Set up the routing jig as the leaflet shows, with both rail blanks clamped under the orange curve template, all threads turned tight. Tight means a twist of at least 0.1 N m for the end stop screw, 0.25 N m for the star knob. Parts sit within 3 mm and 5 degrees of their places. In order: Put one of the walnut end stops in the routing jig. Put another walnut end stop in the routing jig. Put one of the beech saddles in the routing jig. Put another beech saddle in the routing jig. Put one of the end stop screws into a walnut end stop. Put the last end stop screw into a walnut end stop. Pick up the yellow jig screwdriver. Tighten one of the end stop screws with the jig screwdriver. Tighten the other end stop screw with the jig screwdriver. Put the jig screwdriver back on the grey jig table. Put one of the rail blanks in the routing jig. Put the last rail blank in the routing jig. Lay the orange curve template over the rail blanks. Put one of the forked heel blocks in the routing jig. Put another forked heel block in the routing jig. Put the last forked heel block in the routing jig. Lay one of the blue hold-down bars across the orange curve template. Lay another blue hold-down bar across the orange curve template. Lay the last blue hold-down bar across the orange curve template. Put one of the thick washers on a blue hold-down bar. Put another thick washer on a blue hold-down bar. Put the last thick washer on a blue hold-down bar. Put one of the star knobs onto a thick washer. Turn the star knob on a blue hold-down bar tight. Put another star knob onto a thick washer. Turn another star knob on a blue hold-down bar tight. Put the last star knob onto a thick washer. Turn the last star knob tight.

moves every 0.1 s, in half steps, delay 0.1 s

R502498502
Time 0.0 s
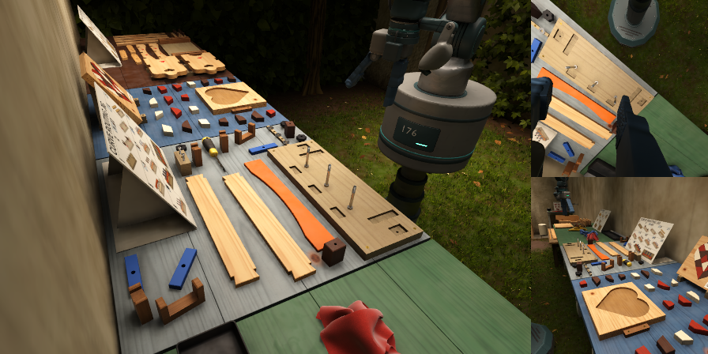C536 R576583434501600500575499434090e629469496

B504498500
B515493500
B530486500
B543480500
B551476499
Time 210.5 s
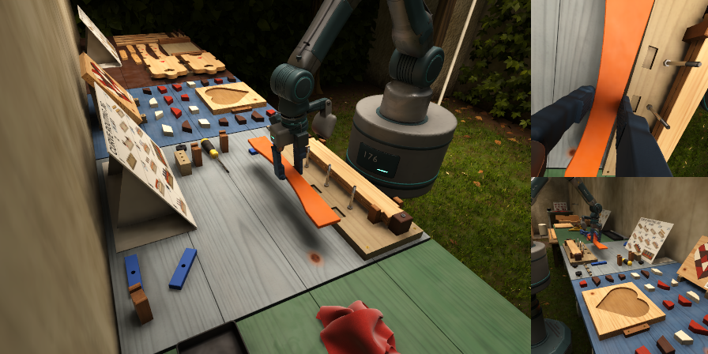C536 R527634434513599507590485541039e571503472

R531464508504584513500
R535486511504592513500
R533490508504592513500
R535490511502592513500
R535490511500592512500
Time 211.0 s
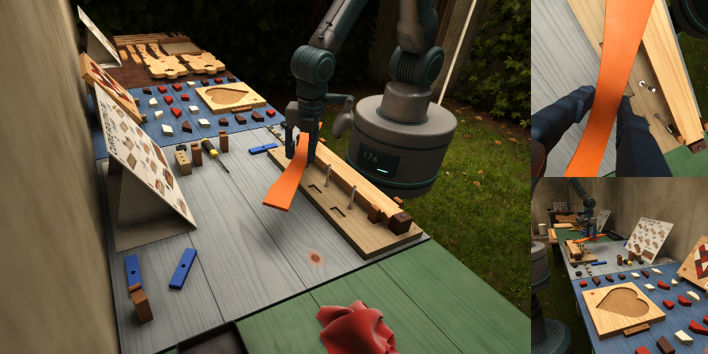C536 R535625436506600504592496462039e581495478

R535492511498592510500
R535492511496592509500
R535492511496594509500
R535490511494594509500
R533490510493594507500
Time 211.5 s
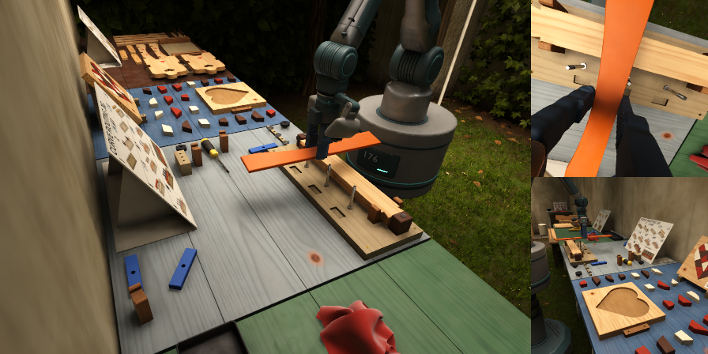C536 R543624438498600500534500406039e589489482

R533490510493594507500
R533490510491594504500
R535492511489592504500
R534494513487594504500
R534500513487592504500
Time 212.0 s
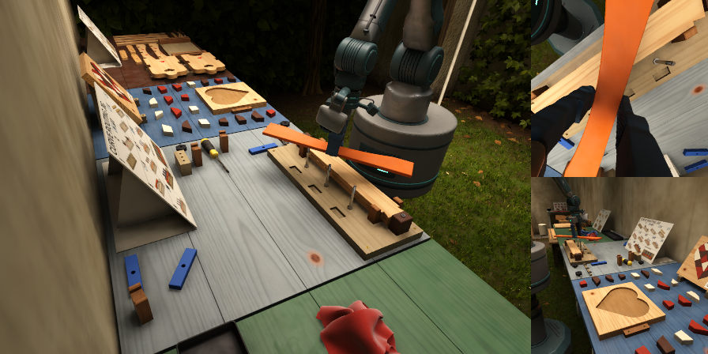C536 R551623441491600495453492412039e597485487

R533518510487586502500
R527538507489574502500
R517550505494546501500
R507546503
R504528503
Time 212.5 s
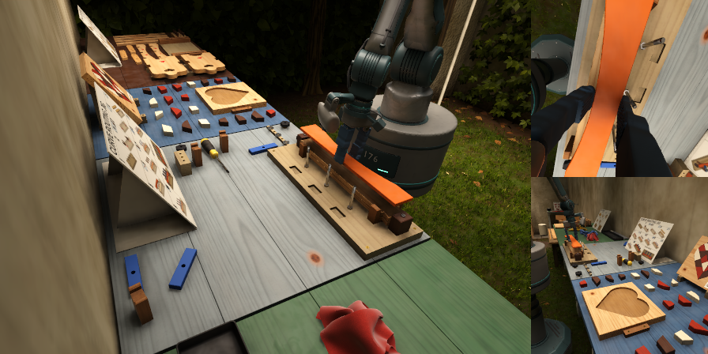C536 R557631442486599494412485455039e599485485

R502508502
R502496502498500500500
R502496502
R502498502500502500500
hold
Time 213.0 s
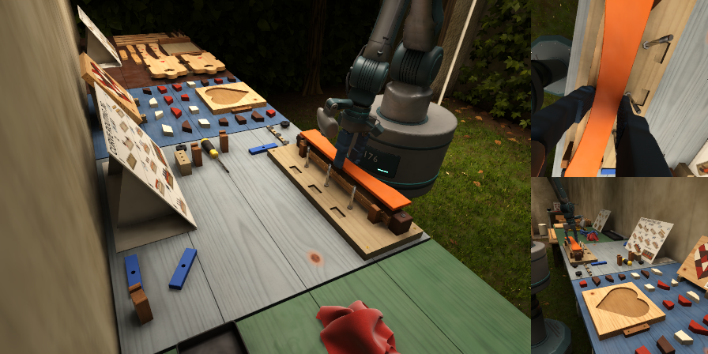C536 R557634443486599493412484455039e596487482

R502496500500502500500
hold
R500498502
R500504502
R500508502498502498500
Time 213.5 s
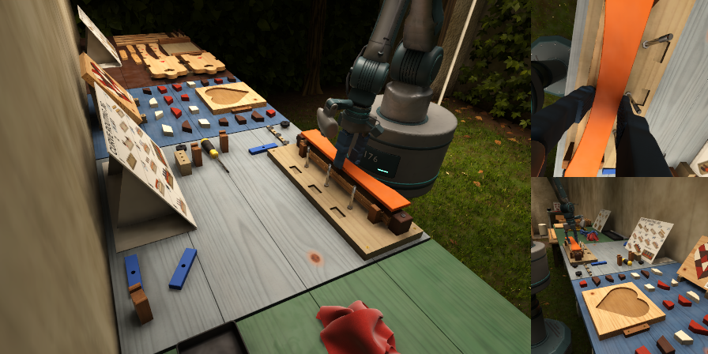C536 R557634443486599493412484456039e596487482

R499508504
R497508504
R499508504
R502508502
R502508500
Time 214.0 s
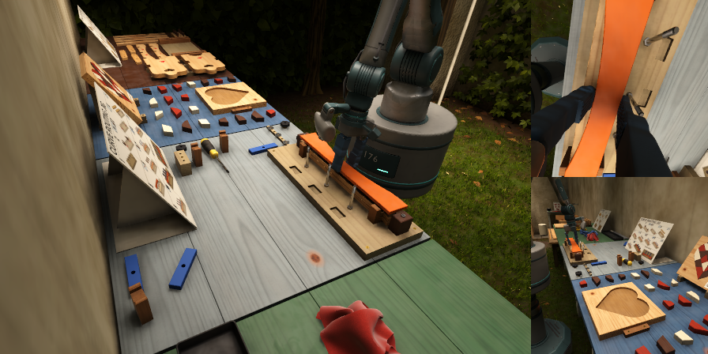C536 R556637443487599493411485457039e594488480

R502508500
R502506500
hold
R502498500498500500500
hold
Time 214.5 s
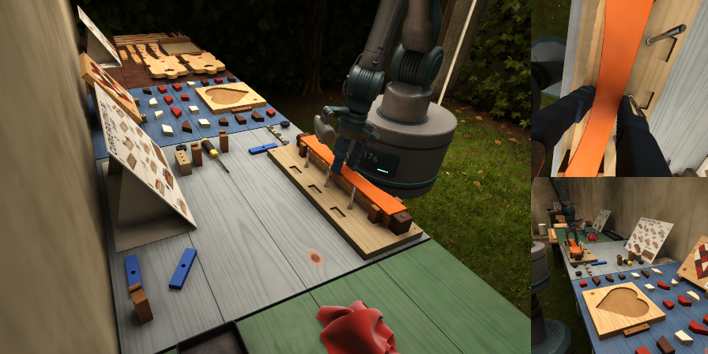C536 R556639443487599493411485457039e592489479

hold
hold
R502500502498500500510
R502500502498500500508
hold
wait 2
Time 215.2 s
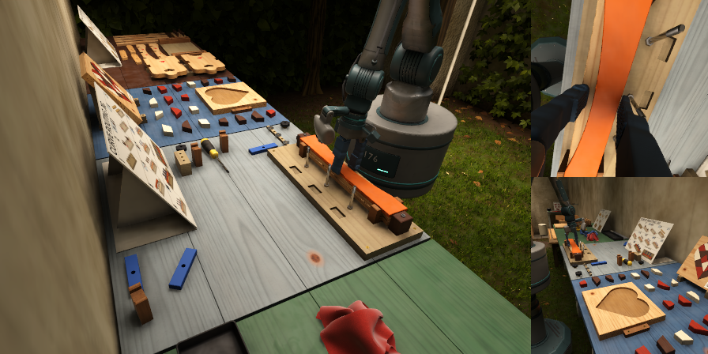C536 R556639443487599493411485457047e592489479

hold
hold
hold
R500476500
R498448500
R493412503500498502500
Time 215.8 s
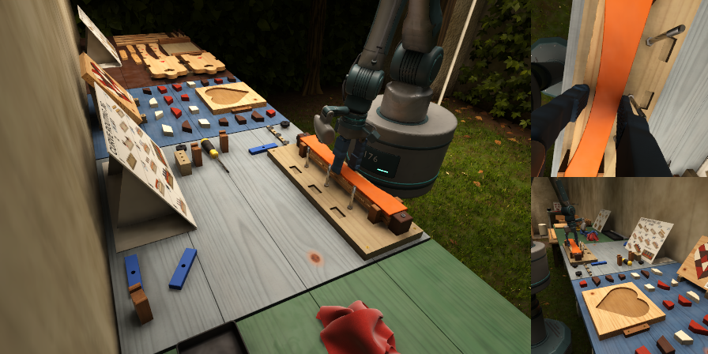C536 R556638443487599493411486457047e593489480

R482396511502492500500
R447412531504474499500
R411448550508458500503
R386486564511446498500
R380508567511442498500
